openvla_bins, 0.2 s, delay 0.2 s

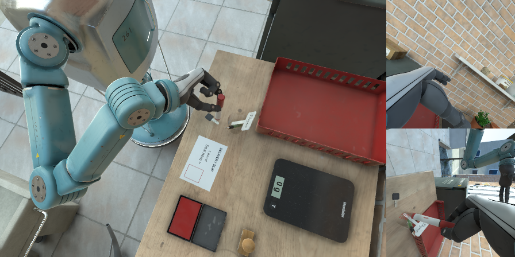R 60 -66 520, 76 38 53, 28 -92 25, 8, tips 15 30 124, 15 60 126, 6 45 63. L 95 -325 389, 2 98 -19, -99 4 13, 96, tips 15 12 123, 21 -106 124, 4 -106 125. Camera 679, -9 -33 -94

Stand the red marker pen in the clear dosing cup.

138 122 134 109 131 116 0 128 128 128 128 128 128 128 128 128 128 128 128 128 128 128 255 128 128 128 128 128 128 128 128 128
